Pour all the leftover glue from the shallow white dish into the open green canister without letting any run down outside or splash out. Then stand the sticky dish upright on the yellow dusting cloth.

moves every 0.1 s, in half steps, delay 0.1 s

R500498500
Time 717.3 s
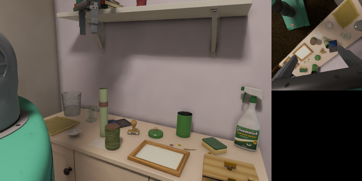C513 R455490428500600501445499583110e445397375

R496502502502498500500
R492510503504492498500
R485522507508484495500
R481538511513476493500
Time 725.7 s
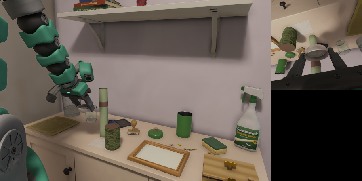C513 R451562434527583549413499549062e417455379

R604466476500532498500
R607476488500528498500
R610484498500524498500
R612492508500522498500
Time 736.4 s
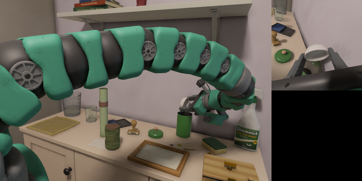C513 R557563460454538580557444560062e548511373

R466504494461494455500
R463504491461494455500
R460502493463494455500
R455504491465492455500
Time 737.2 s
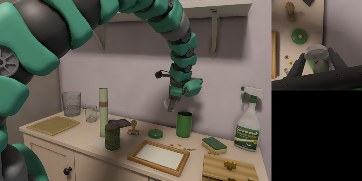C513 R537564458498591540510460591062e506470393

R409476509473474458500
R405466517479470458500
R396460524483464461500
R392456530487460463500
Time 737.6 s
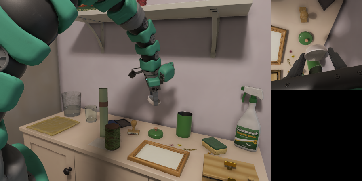C513 R519560461518594528483475595062e481466400

R387458536490458467500
R385458540494456471500
R383460544498452476500
R382468546499450480500
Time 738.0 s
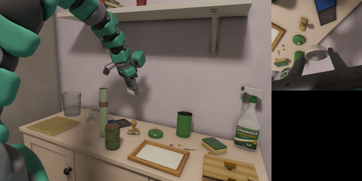C513 R494551468532590530449489585062e450463402

R381474543501450482500
R374482545503448484500
R370494545505446488500
R371508541505446492500
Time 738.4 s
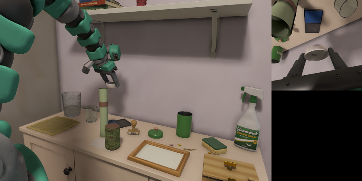C513 R467546478530585544420497559062e430462400

R371522533504448496500e454508501
R372532527502450496500
R374544521502452498500
R377556513502454500500
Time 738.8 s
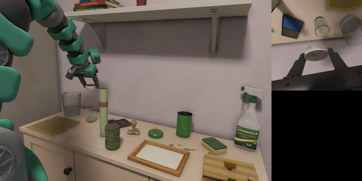C513 R439552485514583554403500525062e419464400

R383572504500458502500
R392580494498462502500
R408576491500468502500
R425574486500474502500
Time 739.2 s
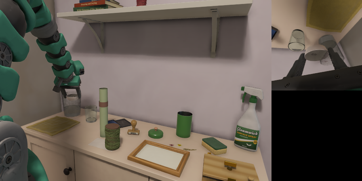C513 R415568485497583556400500494062e415469406

R435572485500478502500
R439576484500480500500
R449574484500486500500
R463562487500492500500
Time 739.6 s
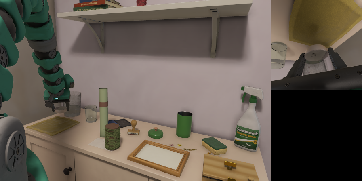C513 R402584483488583555402500479062e416478413

R475552490
R484538495
R490528497
R494520498
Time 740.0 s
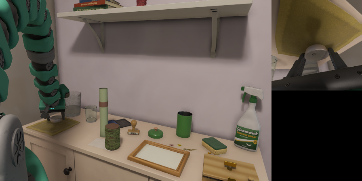C513 R397595481487583555403500477062e415488416

R496514498
R498510498
R500506498
hold
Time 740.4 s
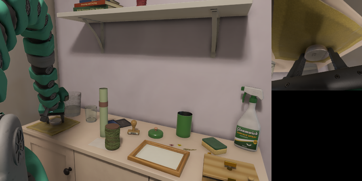C513 R396598481487583555403500477062e415491417

hold
hold
hold
hold
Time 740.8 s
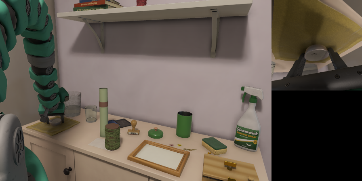C513 R396598481487583555403500477062e416492417

hold
hold
R500500500500500500528
hold
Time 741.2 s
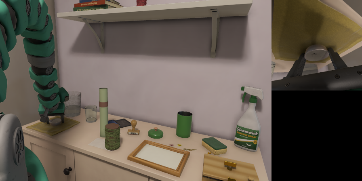C513 R396598481487583555403500477062e416492417

hold
hold
R500496498
R500488494
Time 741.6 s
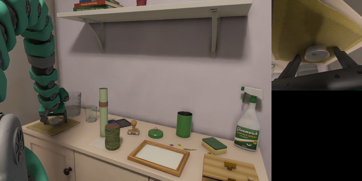C513 R396599481487583555403500477090e416492417

R503478490e517484491
R505462482
R508446473
R509430465
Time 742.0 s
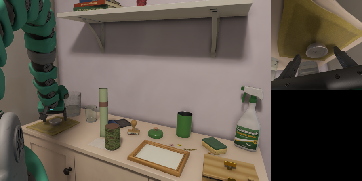C513 R397593478487583555403500477090e418488415

R509426459
R511430463
R510440471
R508460478
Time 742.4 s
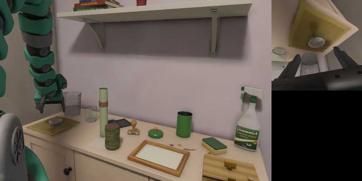C513 R399579470487582555403500477090e420474407

R505476486
R502488496
hold
hold
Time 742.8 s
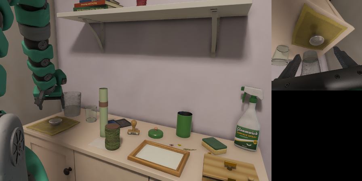C513 R400574467487583555403500477090e420468403

hold
hold
hold
hold
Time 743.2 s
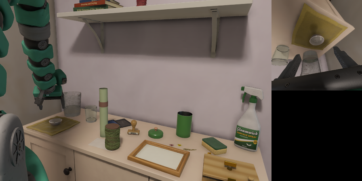C513 R400574467487583555403500477090e420468403

hold
hold
hold
hold
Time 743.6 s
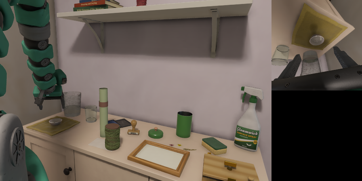C513 R400574467487583555403500477090e420468403

hold
hold
hold
hold
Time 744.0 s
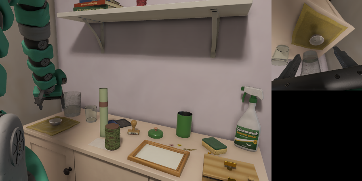C513 R400574467487583555403500477090e420468403

hold
hold
hold
hold
